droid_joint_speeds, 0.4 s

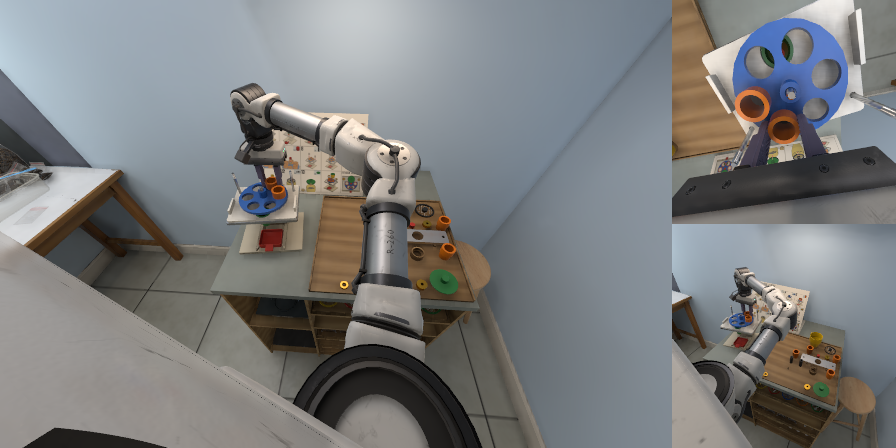R joints -8 102 -88 74 -79 96 -117, 660 434 985, 0 -1 -100, -35 94 -1, 37. Torso joints 610. Base. Camera 242 33 1400, 61 28 -74, 41 -91 0

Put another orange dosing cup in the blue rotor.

[0.00, -0.01, -0.01, 0.01, 0.00, -0.01, 0.00, 0.53, 0.000, 0.000, 0.000, 0.000]
